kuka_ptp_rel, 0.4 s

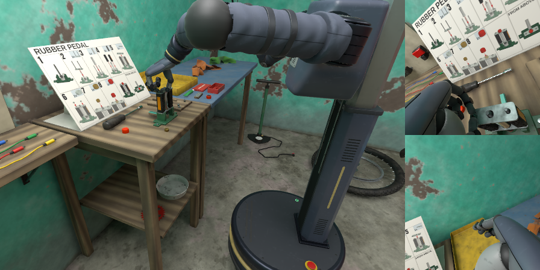R joints 27 52 0 139 35 -90 103, 511 -286 1090, 65 50 -57, 64 -76 7, 96, tips 15 -12 123, 21 106 124, 4 106 125, -13 107 122, -28 104 102. L joints 97 33 -102 105 56 -75 86, 577 105 915, -1 0 -100, -99 -13 1, 0, tips 18 -35 106, 21 -55 108, 6 -44 67, -10 -40 60, -21 -40 54. Torso joints 631. Base. Camera 271 870 1190, 16 -86 -48, -98 -20 3

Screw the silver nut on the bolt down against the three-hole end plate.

R: PTP_REL {A1 0.77, A2 0.06, A3 -0.20, A4 0.01, A5 0.32, A6 -0.50, A7 0.08}
L: PTP_REL {A1 1.00, A2 6.94, A3 -1.39, A4 -3.63, A5 17.45, A6 24.48, A7 -48.23}
L: SET_middle({middle_x 0.0, middle_y -0.1, middle_z -1.9})
L: SET_ring({ring_x 0.1, ring_y -0.9, ring_z -1.7})
L: SET_little({little_x -0.3, little_y -1.0, little_z -2.0})
SET_torso({t1 -2.4})
